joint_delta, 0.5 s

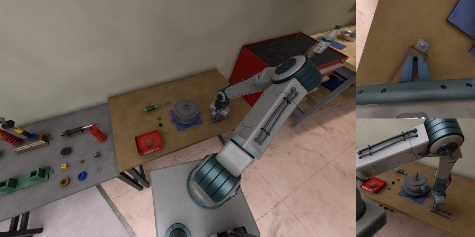R joints 60 58 38 111 -63 35 67, 462 -229 25, 0 1 -100, 71 70 0, 8. Torso joints 598. Base. Head -12 55. Camera -6 134 798, 55 -12 -82, -22 -98 0

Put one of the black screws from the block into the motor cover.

R513434590502577579452492 B500500500 E500500
